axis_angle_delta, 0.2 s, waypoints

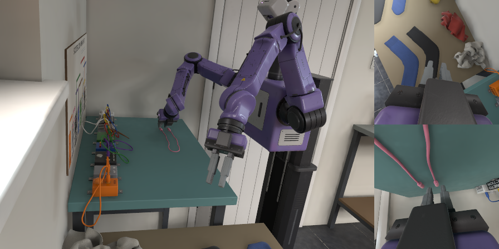R 395 -371 858, 5 -70 -71, 100 7 1, 21. L 466 445 993, 34 42 -84, 77 -64 -1, 20. Base. Camera 777 1058 1349, -32 -90 -31, -95 30 11

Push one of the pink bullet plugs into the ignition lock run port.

right position: 0.1 -1.0 -1.7; rotation: -0.84 0.10 0.54 0.4
left position: 0.0 0.1 0.0
base: 0.0 0.0 0.0
